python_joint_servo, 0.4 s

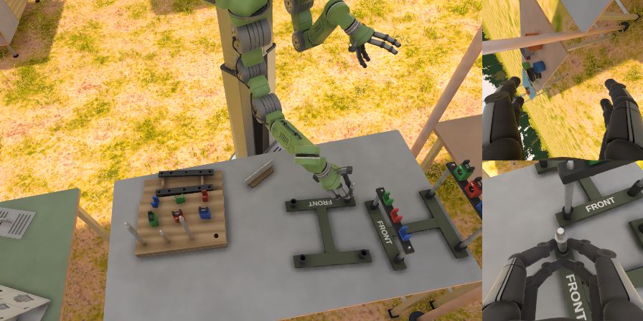R joints 26 -10 55 64 63 -104 71, 584 -304 80, 52 31 -80, 50 -87 -1, 11, tips 18 -14 146, 18 13 146, -18 6 143, -18 -6 143. L joints -25 -43 57 133 99 130 142, 407 194 283, 73 26 -63, -66 3 -75, 126, tips 18 74 147, 18 -74 147, -18 -74 147, -18 74 147. Torso joints 717. Base. Camera 748 -938 1139, -43 39 -81, 76 65 -9
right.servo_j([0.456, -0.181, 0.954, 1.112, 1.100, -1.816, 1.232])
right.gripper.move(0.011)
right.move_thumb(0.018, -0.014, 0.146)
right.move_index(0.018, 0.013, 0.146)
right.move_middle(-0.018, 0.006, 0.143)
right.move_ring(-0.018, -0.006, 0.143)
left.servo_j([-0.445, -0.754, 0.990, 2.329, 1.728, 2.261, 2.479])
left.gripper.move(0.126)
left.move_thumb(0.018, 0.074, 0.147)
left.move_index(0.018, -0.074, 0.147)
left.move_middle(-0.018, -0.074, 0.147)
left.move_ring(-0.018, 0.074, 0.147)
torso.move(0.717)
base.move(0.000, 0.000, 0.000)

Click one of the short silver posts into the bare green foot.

right.servo_j([0.456, -0.180, 0.947, 1.110, 1.097, -1.806, 1.222])
right.gripper.move(0.021)
right.move_thumb(0.018, -0.021, 0.146)
right.move_index(0.018, 0.020, 0.146)
right.move_middle(-0.018, 0.014, 0.144)
right.move_ring(-0.018, -0.015, 0.144)
left.servo_j([-0.443, -0.751, 0.988, 2.327, 1.731, 2.260, 2.480])
